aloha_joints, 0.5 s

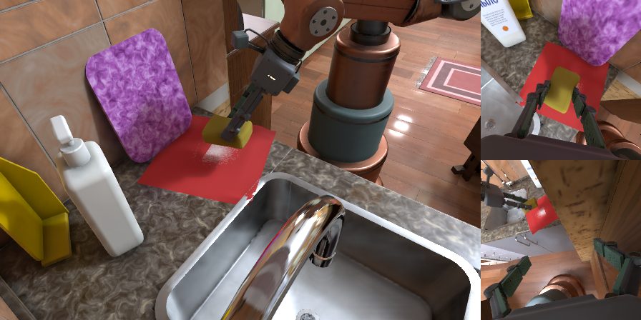R joints 34 45 -76 129 20 -53 -134, 416 22 1088, 33 57 -75, 78 -61 -13, 138. L joints -3 11 10 103 20 -70 153, 509 427 963, 54 -7 -84, -29 -95 -12, 53. Torso joints 695. Camera 555 947 1377, -8 -70 -71, -99 15 -4
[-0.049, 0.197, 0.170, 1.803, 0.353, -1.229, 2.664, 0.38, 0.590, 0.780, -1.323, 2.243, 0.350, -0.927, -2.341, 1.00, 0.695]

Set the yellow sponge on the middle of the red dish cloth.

[0.038, 0.183, 0.119, 1.558, 0.342, -1.061, 2.627, 0.37, 0.591, 0.780, -1.323, 2.244, 0.351, -0.926, -2.342, 1.00, 0.695]
